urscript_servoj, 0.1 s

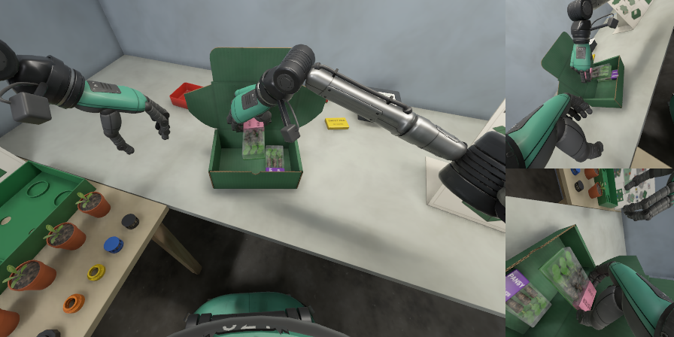R joints 70 33 -65 101 59 -66 -40, 554 -29 136, 50 -19 -84, 4 98 -20, 51, tips 16 13 124, 24 79 125, 6 78 126, -10 43 56, -22 41 51. L joints 33 48 -10 122 75 -90 -15, 443 197 198, 0 0 -100, -57 82 0, 56, tips 15 -11 124, 21 -83 125, 4 -83 125, -12 -83 121, -28 -86 109. Torso joints 242. Base. Head -3 46. Camera 134 -4 504, 60 -4 -80, -5 -100 1
servoj([1.2137, 0.5793, -1.1345, 1.7601, 1.0321, -1.1554, -0.6915]) # right
rq_move(120) # right
set_thumb([0.016, 0.013, 0.124]) # right
set_index([0.024, 0.079, 0.125]) # right
set_middle([0.006, 0.078, 0.126]) # right
set_ring([-0.010, 0.043, 0.056]) # right
set_little([-0.022, 0.041, 0.051]) # right
servoj([0.5788, 0.8302, -0.1714, 2.1206, 1.3118, -1.5778, -0.2572]) # left
rq_move(105) # left
set_thumb([0.015, -0.011, 0.124]) # left
set_index([0.021, -0.083, 0.125]) # left
set_middle([0.004, -0.083, 0.125]) # left
set_ring([-0.012, -0.083, 0.121]) # left
set_little([-0.028, -0.086, 0.109]) # left
set_torso([0.242])
set_base([0.000, 0.000, 0.0000])
set_head([-0.0524, 0.8040])

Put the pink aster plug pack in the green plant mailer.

servoj([1.1787, 0.5638, -1.1572, 1.7345, 0.9933, -1.1135, -0.6929]) # right
rq_move(159) # right
set_thumb([0.016, 0.025, 0.123]) # right
set_index([0.023, 0.073, 0.125]) # right
set_middle([0.006, 0.072, 0.124]) # right
set_ring([-0.010, 0.043, 0.055]) # right
set_little([-0.021, 0.041, 0.052]) # right
rq_move(104) # left
set_thumb([0.015, -0.012, 0.125]) # left
set_index([0.021, -0.082, 0.126]) # left
set_ring([-0.012, -0.084, 0.121]) # left
set_base([0.000, 0.000, 0.0001])
